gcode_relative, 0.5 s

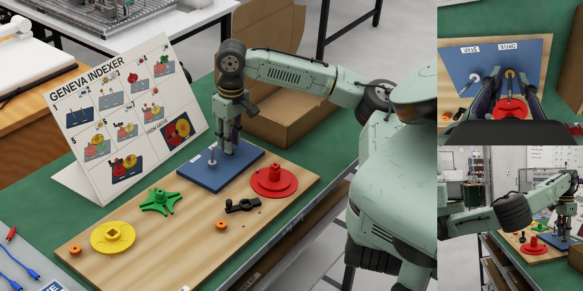R 713 -110 68, 0 0 -100, 1 -100 0, 31. Base. Camera -90 769 926, 56 -58 -59, -72 -69 0

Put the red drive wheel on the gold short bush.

G91 G1 X-4.8 Y0.0 Z82.6 A0.1 B-0.1 C0.3 S39.1
